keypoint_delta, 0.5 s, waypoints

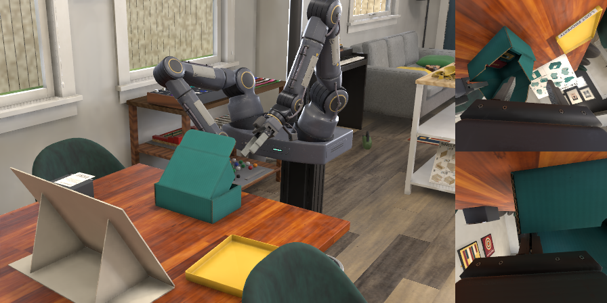R -163 636 1727, -58 20 -79, 80 -2 -59, 2. L 70 536 1633, -62 59 -52, 32 -42 -85, 66. Base. Camera 734, 0 31 95, 100 0 0

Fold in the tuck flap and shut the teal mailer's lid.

R500499500504501498497501504 L441417486506564548610568548 B500500501
